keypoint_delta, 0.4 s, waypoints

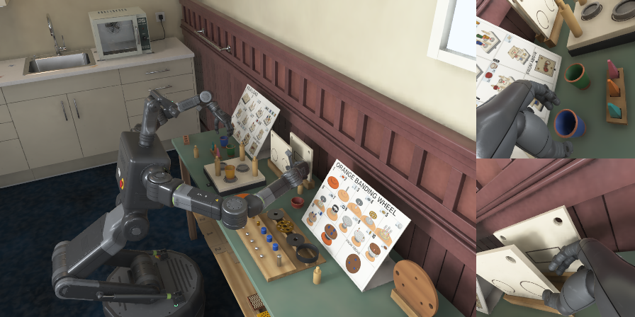R 208 998 1599, -34 42 84, 93 1 37, 31, tips 15 24 124, 24 70 125, 6 70 125, -10 40 66, -21 39 59. L -125 1036 2027, 0 100 0, -84 0 54, 61, tips 15 -9 125, 24 -84 126, 6 -85 126, -10 -40 66, -21 -39 60. Base. Camera 1120, -2 51 86, 100 4 0

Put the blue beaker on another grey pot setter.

R500500500496500498504500501t500501500i501500501m500500500r500500499l500500500 L502503499502501496495501501t500499500i500501500m500501500r500499499l500500500 B500500500
